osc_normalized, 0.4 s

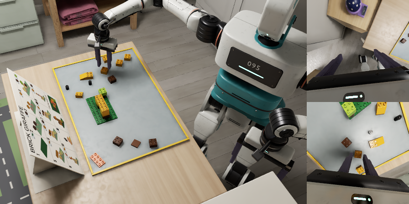R 244 -654 58, 0 0 -100, 34 -94 0, 42. L 475 180 285, 0 0 -100, 0 -100 0, 128. Base. Camera 1082 162 1193, -54 -33 -77, -58 81 6

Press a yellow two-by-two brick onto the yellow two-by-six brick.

[0.001, -0.006, -0.031, 0.000, 0.000, 0.000, 0.35, 0.000, 0.000, 0.000, 0.000, 0.000, 0.000, -1.00, 0.000, 0.000, 0.000]
